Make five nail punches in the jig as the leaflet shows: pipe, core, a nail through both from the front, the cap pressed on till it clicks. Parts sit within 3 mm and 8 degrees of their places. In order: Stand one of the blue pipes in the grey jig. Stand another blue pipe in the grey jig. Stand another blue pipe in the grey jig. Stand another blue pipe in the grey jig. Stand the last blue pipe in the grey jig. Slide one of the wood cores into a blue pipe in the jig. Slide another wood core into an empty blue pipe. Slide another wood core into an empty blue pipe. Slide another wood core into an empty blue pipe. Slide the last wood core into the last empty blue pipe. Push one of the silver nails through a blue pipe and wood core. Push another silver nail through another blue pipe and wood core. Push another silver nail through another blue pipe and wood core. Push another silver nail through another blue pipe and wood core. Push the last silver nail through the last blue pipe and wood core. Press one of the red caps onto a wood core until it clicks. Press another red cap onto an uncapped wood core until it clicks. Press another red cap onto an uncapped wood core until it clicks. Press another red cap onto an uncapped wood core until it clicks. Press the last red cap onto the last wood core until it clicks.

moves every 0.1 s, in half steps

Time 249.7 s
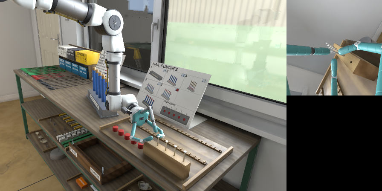C519 R518594420546512412494599511022t500483668i515509667m485509668e462495474

hold
hold
R498498501
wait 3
R503500491e492516502
R511500480
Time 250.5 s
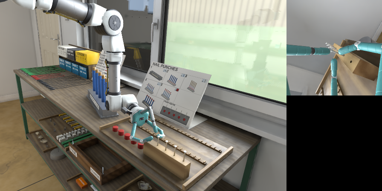C519 R518595420547512412494599511022t500483668i515509667m485509668e462495474

R515500473
R514500471
R510498478
hold
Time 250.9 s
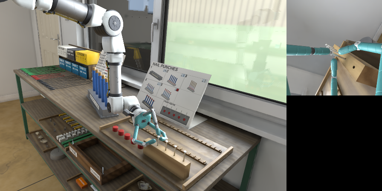C519 R521595416546513412494599511022t500483668i515509667m485509668e462496474

hold
hold
hold
Rt500505500i496497500m505498500
R498498499
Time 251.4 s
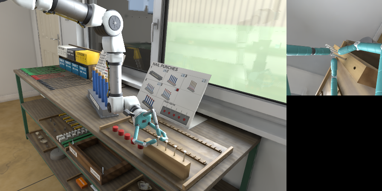C519 R521595416547513412494599511017t500485668i513507667m487508668e462496474

Rt500505500i496497500m505497500
Rt500501500i496498500m504497500
Rt500500499i496498500m504497500
Ri496498500m505497500
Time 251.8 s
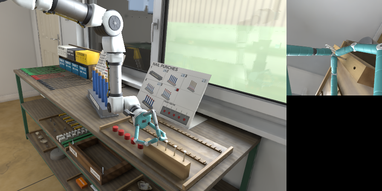C519 R521595416547513412494599511008t500487668i508505667m492504668e462496474

Ri496498500m505498500
Rt500501499i499500499m501500499
Rt500504498i497499497m503499497
Rt500506497i495498496m505498496
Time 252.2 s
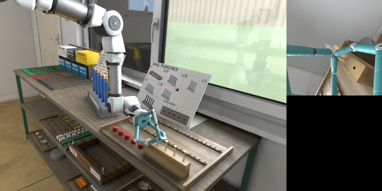C519 R521595416547513412494599511006t500487667i507504667m494503667e462496474

R499494498t500505498
R499486498
R499474498
R497460497t500502499
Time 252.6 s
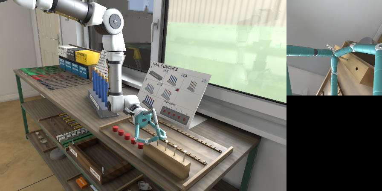C519 R521593416547513412494599511004t500489667i507504666m494503667e463494474

R498444499
R498432499
R499422498
R499414498i496498499
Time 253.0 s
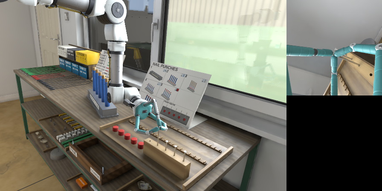C519 R521582416547513413494599511004t500489667i507504666m494503667e465484474

R485420513505502496500
R460438541517502493500
R436454570529502487500
R419462590539504484500
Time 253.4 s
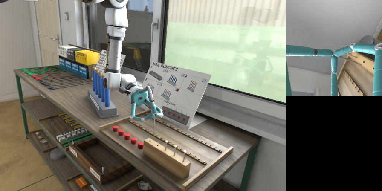C519 R515573423547520414498598522004t500489667i507503667m495503667e467469473

R411464598545506482500
R408466601545508482500i495499498e509428476
R406466602545510482500
R406466604545510482500
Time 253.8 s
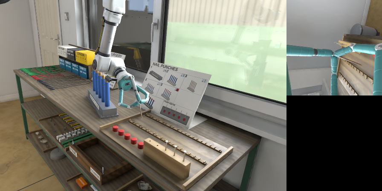C519 R500569441546537420509588546004t500489667i506504667m494503667e469455470

R408466603547512483500
R408466603547514483500
R408466603546516486500
R408466601546518486500
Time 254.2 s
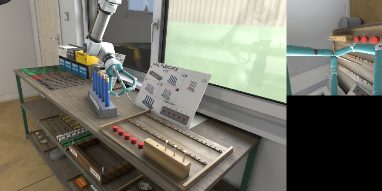C519 R485565459545553428521572566004t500489667i506504667m494503667e470447466

R408466601545518488500e508492485
R408466601545520488500i495498497
R408468601545520490500
R408468601545522490500
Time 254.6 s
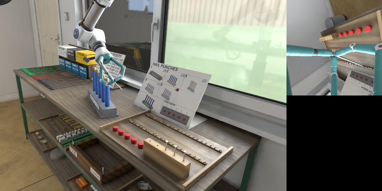C519 R470561476542568439533551579004t500489667i506504667m494503667e471445464

R408468601544524493500
R408468601544524495500
R407474600544526495500
R407482600543526497500
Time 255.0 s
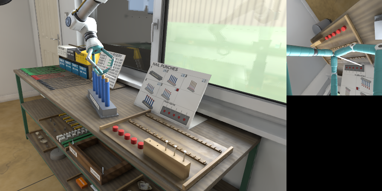C519 R454558494537580452546529584004t500489667i506504667m494503667e471447464

R409494599543528497500
R410504601542528500500
R410512601542530502500
R409516599540530502500
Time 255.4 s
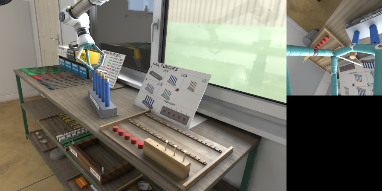C519 R439559512531589467559510580004t500489667i506504667m494503667e469454469

R409516599541532504500
R409518599541532504500
R409518599540532507500
R409518599540532509500
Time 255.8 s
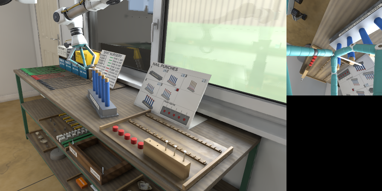C519 R424563530524595482573495568004t500489667i506504667m494503667e465464476

R408522597539532511500
R412530596539532511500
R419546590535530512500
R431562582531526512500
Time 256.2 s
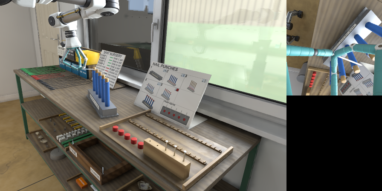C519 R409569547516599498584487552004t500489667i506504667m494503667e460474482

R453568565524520509500
R481564546516514505500
R499546525
R505524511m505499498
